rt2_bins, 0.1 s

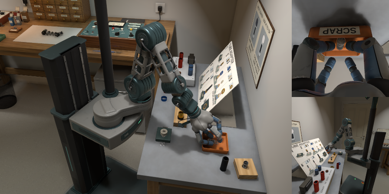R 537 172 42, 59 21 -78, 27 86 44, 41, tips 0 -30 157, 30 0 158, 0 30 157, -30 0 158. Base. Camera 738 -708 942, -43 66 -61, 84 54 -1

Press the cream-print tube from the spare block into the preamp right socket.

0 129 127 139 127 137 124 190 128 128 128 128 128 128 128 128 128 128 128 128 128 128 128
